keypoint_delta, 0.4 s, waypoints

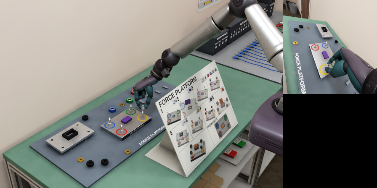R 14 861 1282, 1 98 -21, -100 0 -2, 2, tips 15 34 124, 16 57 125, 6 45 62, -10 43 56, -22 41 51. Base. Camera 951, 1 53 85, 100 -1 0

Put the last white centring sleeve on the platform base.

R499512501496499499505499500t501515495i502487495m500500501r500500500l501499501
